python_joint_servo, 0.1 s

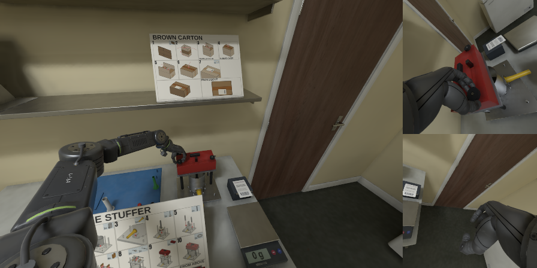R joints 128 68 -108 118 82 -74 51, 492 -269 509, 0 0 -100, 100 0 0, 17, tips 14 19 90, 14 60 91, 5 37 63, -9 34 55, -18 33 50. L joints 77 66 -94 68 115 -44 -42, 571 442 253, -2 2 -100, -86 51 3, 28, tips 15 -19 104, 22 -59 106, 6 -60 105, -8 -33 51, -18 -33 46. Torso joints 892. Base. Head 30 31. Camera 131 45 785, 74 43 -52, 50 -87 0
right.servo_j([2.239, 1.183, -1.893, 2.066, 1.432, -1.300, 0.898])
right.gripper.move(0.017)
right.move_thumb(0.014, 0.019, 0.090)
right.move_index(0.014, 0.060, 0.091)
right.move_middle(0.005, 0.037, 0.063)
right.move_ring(-0.009, 0.034, 0.055)
right.move_little(-0.018, 0.033, 0.050)
left.servo_j([1.348, 1.157, -1.645, 1.190, 2.003, -0.764, -0.729])
left.gripper.move(0.028)
left.move_thumb(0.015, -0.019, 0.104)
left.move_index(0.022, -0.059, 0.106)
left.move_middle(0.006, -0.060, 0.105)
left.move_ring(-0.008, -0.033, 0.051)
left.move_little(-0.018, -0.033, 0.046)
torso.move(0.892)
base.move(0.000, 0.000, 0.000)
head.move(0.522, 0.548)

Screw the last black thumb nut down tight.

right.servo_j([2.237, 1.181, -1.894, 2.063, 1.431, -1.298, 0.898])
right.gripper.move(0.016)
right.move_ring(-0.009, 0.034, 0.056)
right.move_little(-0.018, 0.033, 0.051)
left.servo_j([1.460, 1.219, -1.811, 1.433, 1.407, -0.602, 0.282])
left.gripper.move(0.042)
left.move_thumb(0.013, -0.012, 0.104)
left.move_index(0.021, -0.068, 0.105)
left.move_middle(0.006, -0.066, 0.105)
left.move_ring(-0.008, -0.033, 0.053)
left.move_little(-0.018, -0.033, 0.047)
head.move(0.520, 0.549)
